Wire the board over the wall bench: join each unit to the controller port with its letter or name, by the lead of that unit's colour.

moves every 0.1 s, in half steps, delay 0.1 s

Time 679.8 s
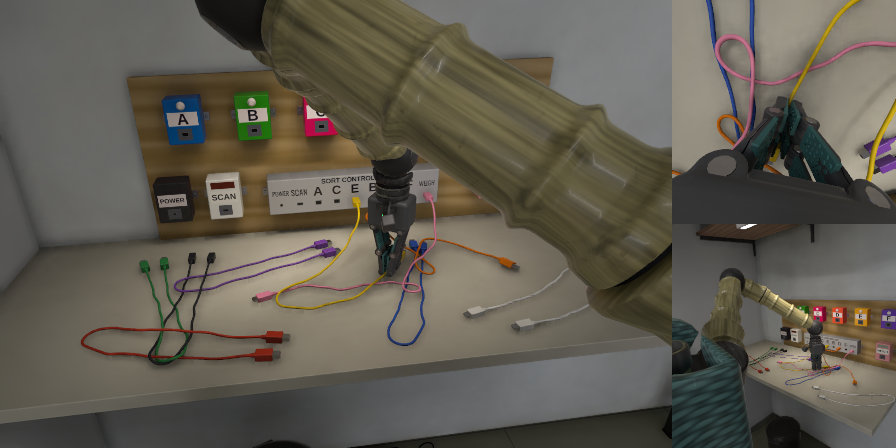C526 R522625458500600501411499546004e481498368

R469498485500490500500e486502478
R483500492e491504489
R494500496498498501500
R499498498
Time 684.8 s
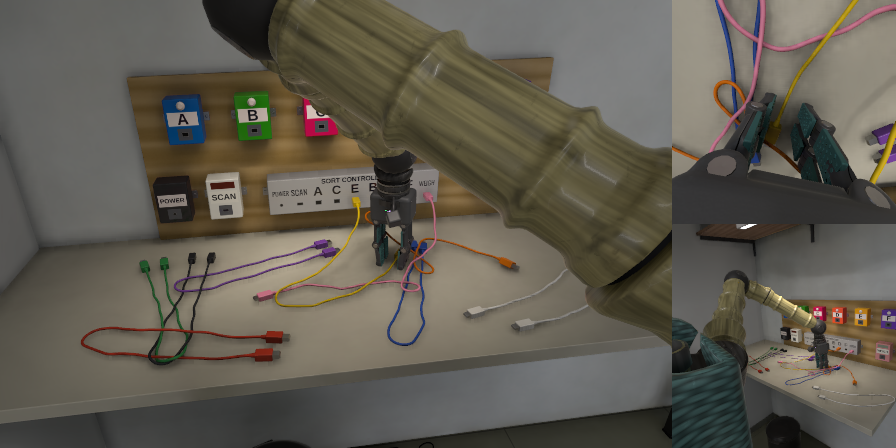C526 R526626468502600506408500539027e483501373

hold
R499498498
hold
hold
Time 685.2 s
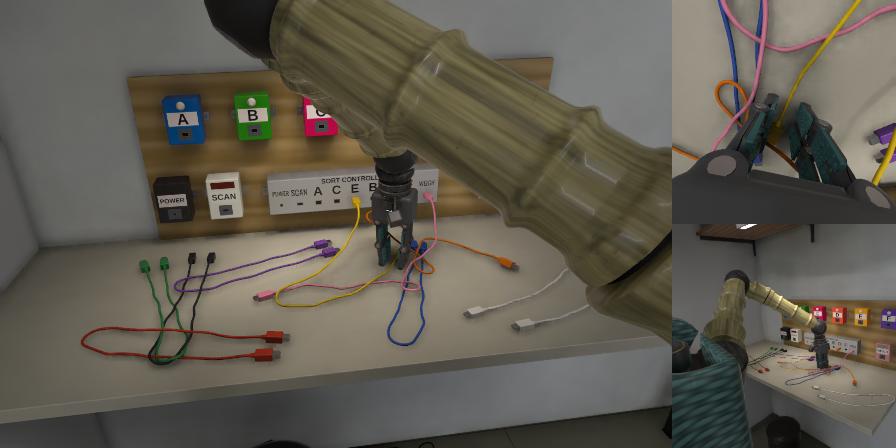C526 R526626468503600506408500539027e483500374

hold
R500498500500500500473
hold
hold
hold
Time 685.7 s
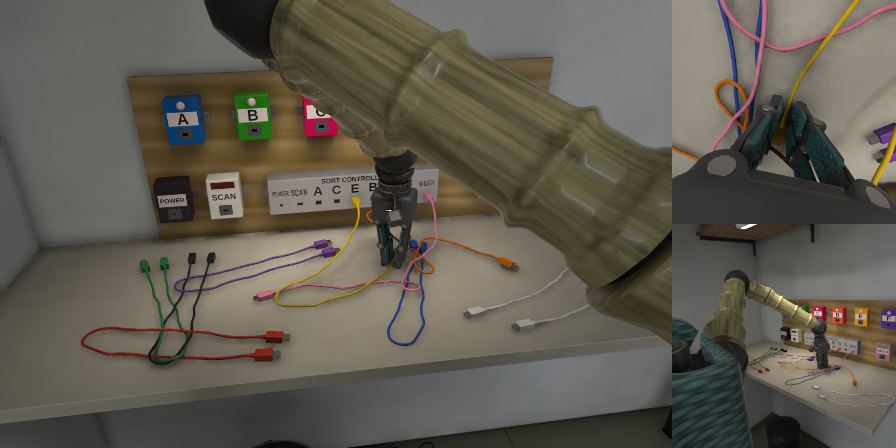C526 R526626468503600506408500539016e483500374

R498498494
R487492480
R473482462
R468460455e480476443
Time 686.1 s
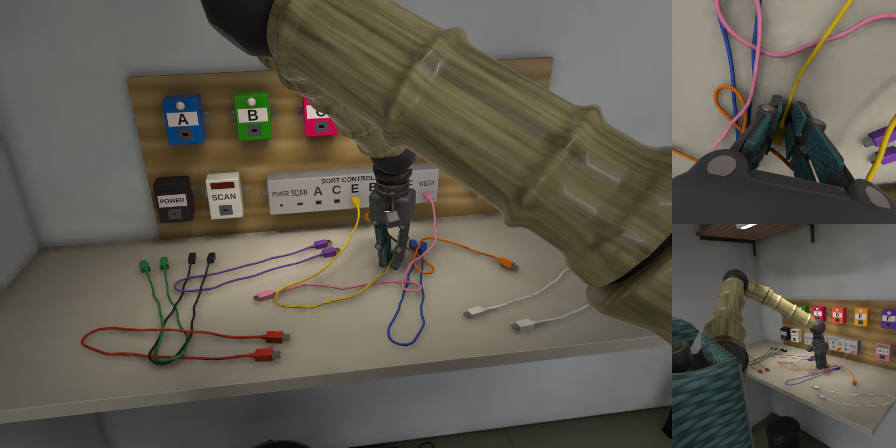C526 R523624464502600506408500539016e482498369

R469436459e483470435
R483418475e494466446
R497410493498500501500e502462460
R512406502498498501500e512460473
